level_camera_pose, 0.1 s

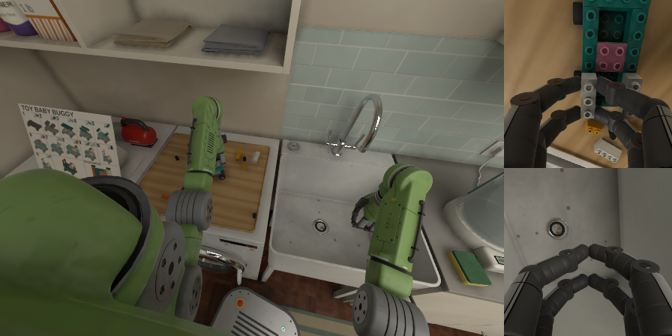R 389 624 267, 0 100 0, -31 0 -95, 0, tips 18 -5 146, 18 8 146, -18 6 146, -18 -7 146. L -137 585 507, -1 100 1, -34 -1 94, 9, tips 19 13 145, 18 -12 146, -18 -13 145, -18 12 145. Base. Camera 691, 1 77 63, 100 -1 0
R597656317500600500469500405000t500500500i500500500m500500500r500500500 L466646377499600501466499594009t500500500i500500500m500500500r500500500 B500500500

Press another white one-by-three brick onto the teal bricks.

Rt500502499i500496498m500497498r500504499 L466647377499600501466498594000t500474484i500539474m500537476r500462475
